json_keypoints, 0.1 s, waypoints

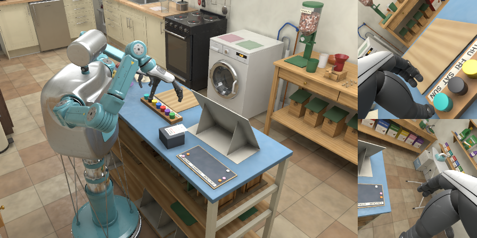R 489 -231 488, 0 0 -100, 100 0 0, 96, tips 15 -12 123, 21 106 124, 4 106 125. L 197 545 131, 0 0 -100, -82 -57 0, 46, tips 15 -16 124, 24 -77 125, 6 -77 126. Base. Camera 703 -1304 1090, -12 83 -55, 99 15 0
{"right": {"points": [488.8, -230.8, 607.5, 430.7, -230.6, 487.6, 546.7, -230.5, 487.5], "thumb": [15.0, -12.0, 123.1], "index": [21.2, 105.6, 124.3], "middle": [4.0, 106.3, 125.3]}, "left": {"points": [196.5, 545.1, 250.8, 169.3, 526.5, 130.7, 223.8, 564.0, 130.8], "thumb": [15.2, -16.1, 124.0], "index": [23.7, -77.0, 125.0], "middle": [5.9, -77.4, 125.6]}, "base": [0.0, 0.0, 0.000]}

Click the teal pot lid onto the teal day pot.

{"done": true}
